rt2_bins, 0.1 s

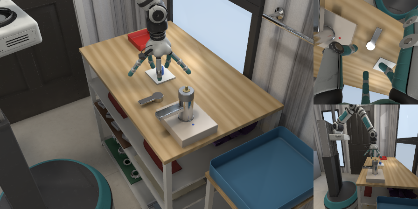R 532 -263 168, 1 -1 -100, 63 78 0, 75, tips 0 -46 146, 112 -37 129, 27 37 146, -27 37 146, -112 -37 129. Base. Camera -138 -1143 937, 45 61 -65, 78 -62 -4

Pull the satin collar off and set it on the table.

0 127 114 143 128 128 98 134 128 128 128 128 128 128 128 128 128 128 128 128 128 128 128 128 128 128
